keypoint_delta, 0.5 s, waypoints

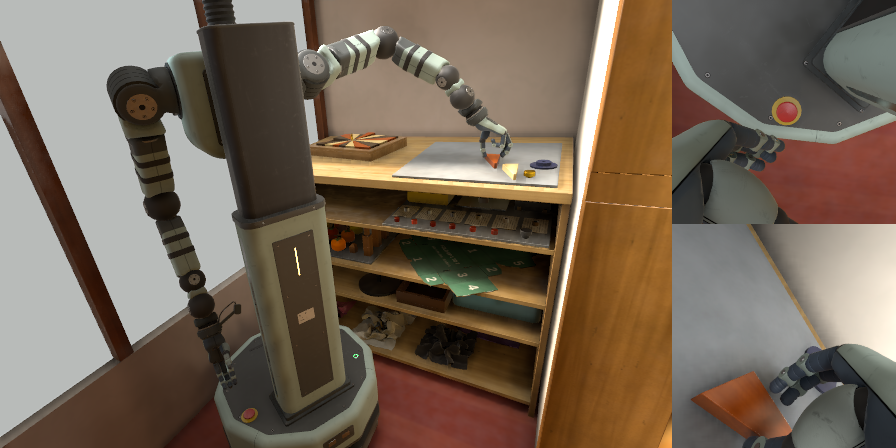R 462 306 1117, 1 100 -2, 95 -1 -30, 37, tips 13 14 105, 20 64 105, 5 64 105, -8 34 55. L -354 725 717, 49 39 -78, 21 -92 -32, 81, tips 13 10 103, 18 -89 104, 3 -90 105, -11 -90 102. Base. Camera 1144, -4 40 91, 99 10 0

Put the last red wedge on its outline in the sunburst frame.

R499508499510500497491500503t500502500i500496500m500490500r500500500 L499500500500500501500500501 B500501500
